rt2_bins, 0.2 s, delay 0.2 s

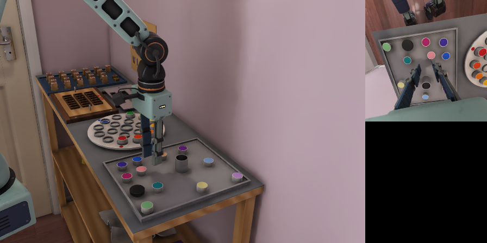R 417 -102 78, 0 1 -100, 14 99 1, 36. Camera -102 -724 568, 64 63 -44, 71 -70 3

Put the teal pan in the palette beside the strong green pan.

0 121 115 118 128 128 128 188
